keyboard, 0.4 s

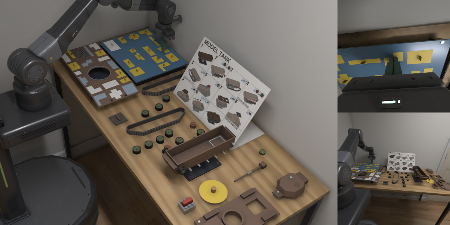R 44 1246 1831, 0 100 0, 55 0 -83, 1. Base. Camera 2102, 4 68 73, 100 -5 0

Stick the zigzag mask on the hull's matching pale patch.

> a4 r27 s2 e1 x1
